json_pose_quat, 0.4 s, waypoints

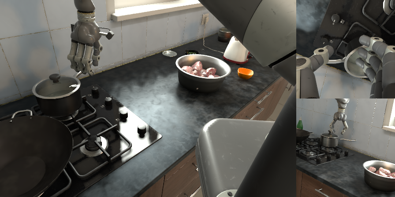R 542 544 217, -2 6 -100, -96 29 3, 56, tips 0 -40 176, 30 38 178, 0 39 178, -30 38 178. Camera -184 291 586, 81 1 -58, 5 -100 4
{"arm": {"position": [0.542, 0.544, 0.217], "rotation": [0.011, -0.596, 0.802, 0.028], "gripper": 0.056, "thumb": [0.000, -0.040, 0.176], "index": [0.030, 0.038, 0.178], "middle": [0.000, 0.039, 0.178], "ring": [-0.030, 0.038, 0.178]}}

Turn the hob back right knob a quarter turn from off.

{"arm": {"position": [0.569, 0.482, 0.166], "rotation": [0.001, -0.651, 0.759, 0.000], "thumb": [0.000, -0.041, 0.176], "middle": [0.000, 0.039, 0.179], "ring": [-0.030, 0.037, 0.178]}}
